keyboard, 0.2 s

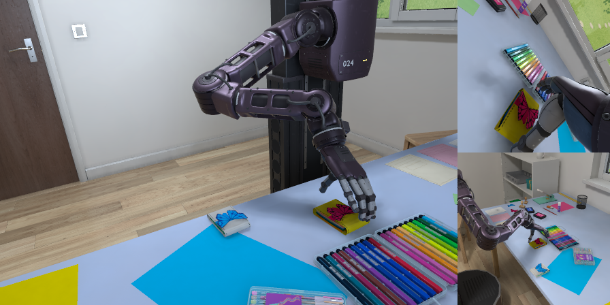R 202 370 562, -14 99 -10, 47 -2 -88, 81, tips 13 -22 97, 18 100 98, 3 101 99, -11 101 95, -23 96 80. Camera 408, -3 40 92, 100 8 0

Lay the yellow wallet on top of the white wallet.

> a1 f5 w1
